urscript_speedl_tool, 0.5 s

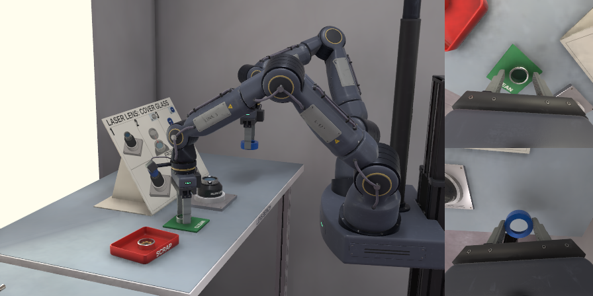R 94 434 1774, 0 100 0, 21 0 98, 56. L -98 544 1405, 0 100 0, -27 0 96, 60. Base. Camera 569, 0 25 97, 100 -1 0

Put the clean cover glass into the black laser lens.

speedl(in_tool([0.000, 0.000, 0.000, 0.00, 0.00, 0.00]), a=5) # right
rq_move(147) # right
speedl(in_tool([-0.001, 0.001, 0.003, 0.00, 0.00, 0.00]), a=5) # left
rq_move(168) # left
set_base([0.000, 0.000, 0.000])
